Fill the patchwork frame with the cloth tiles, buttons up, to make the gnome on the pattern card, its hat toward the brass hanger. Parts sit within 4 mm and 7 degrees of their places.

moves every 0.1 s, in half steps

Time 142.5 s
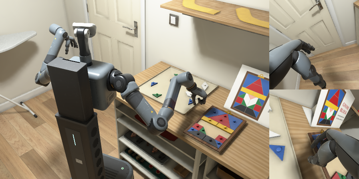C534 R597756588498600499600502500014t517525624i525568625m506543575r487540566e527736513 L373716707501600501460501408096t517513622i529394623m506393625r482393621e336738635

R504498627502452499500
R503498629502452499500
R503498629502450499500
R505500630502450499500
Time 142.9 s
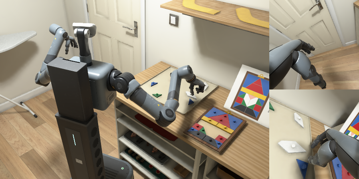C534 R598756613499600499595502532014t517525624i525568625m506543575r487540566e539733526 L373716707501600501460501408096t517513622i529394623m506393625r482393621e336738635

R505498630502452499500
R503498629502452499500
R503498629504450499500
R505498630504450499500
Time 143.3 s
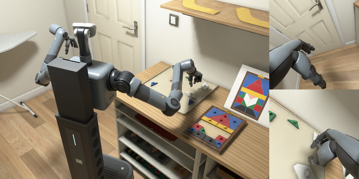C534 R599756644499600499574501568014t517525624i525568625m506543575r487540566e547729544 L373716707500600501460501408096t517513622i529394623m506393625r482393621e336738635

R505500630502452499500
R505502630502452499500
R504506627502452499500
R502514612502458499500
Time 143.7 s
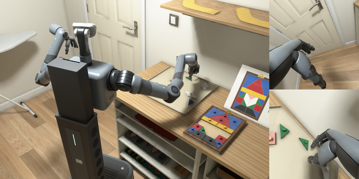C534 R599757672500600499546501589014t517525624i525568625m506543575r487540566e550725569 L373716707500600501460501408096t517513622i529394623m506393625r482393621e336738635

R501520591502466499500
R501520560502478499500
R500518531502488499500
R499512512
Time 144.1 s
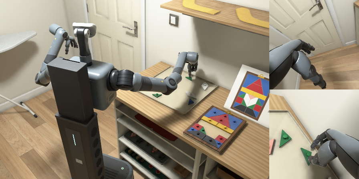C534 R600761683500600499532500595014t517525624i525568625m506543575r487540566e547721584 L373716707501600501460501408096t517513622i529394623m506393625r482393621e336738635

hold
R500500500
hold
R500502500t500504500i500497500
R500512500t500506500i499495500
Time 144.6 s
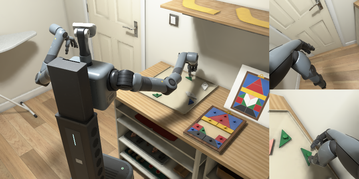C534 R600762683500600500532500595011t517527624i525566625m506543575r487540566e547722584 L373716707501600501460501408096t517513622i529394623m506393625r482393621e336738635

R501522498t500506500i499495500
R501524498t500505500i499494500
R500518500t500505500i499494500
Rt500505500i499494500
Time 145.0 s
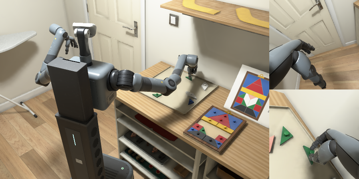C534 R600766683500600500532500595002t517533624i525559625m506543575r487540566e546723585 L373716707501600501460501408096t517513622i529394623m506393625r482393621e336738635

R500502500t500505500i499494500
Rt501503499i500496499
Rt501504498i500496498m500500498r500500498
Rm500500497r500500497
